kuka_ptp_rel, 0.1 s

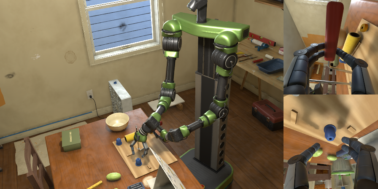R joints -26 16 77 137 73 107, 640 -26 849, 41 19 -89, -42 91 0, 56, tips 0 -37 146, 12 36 146, -12 36 146. L joints -16 -3 86 52 -71 -85, 426 -105 894, 2 -100 3, 0 -3 -100, 23, tips 0 20 144, 12 -21 146, -12 -21 146. Torso joints 673. Base. Camera 1495 1147 2166, -54 -67 -51, -75 66 -8

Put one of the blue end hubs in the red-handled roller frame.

R: PTP_REL {A1 0.02, A2 0.13, A3 -0.74, A4 -0.12, A5 -0.46, A6 0.42}
R: GRIP(55.6)
L: GRIP(8.9)
